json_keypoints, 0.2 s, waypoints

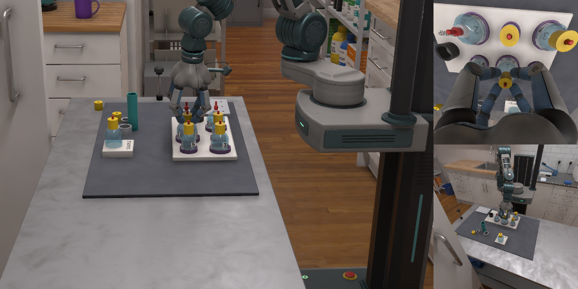R 478 14 98, 8 -7 -99, 66 76 -1, 31, tips 0 -26 156, 25 0 157, 0 25 156, -25 0 157. Camera 539 1809 743, -7 -92 -38, -100 7 2
{"arm": {"points": [469.2, 22.9, 217.4, 461.4, -5.3, 98.2, 495.1, 33.6, 97.9], "thumb": [0.0, -25.7, 155.8], "index": [25.0, 0.0, 156.5], "middle": [0.0, 24.8, 156.3], "ring": [-25.0, 0.0, 156.5]}}

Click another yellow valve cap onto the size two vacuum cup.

{"arm": {"points": [469.1, 22.9, 217.5, 457.9, -9.2, 98.3, 498.4, 37.5, 98.0], "thumb": [0.0, -30.6, 156.7], "index": [30.0, 0.0, 157.5], "middle": [0.0, 30.4, 156.4], "ring": [-30.6, 0.0, 156.6]}}
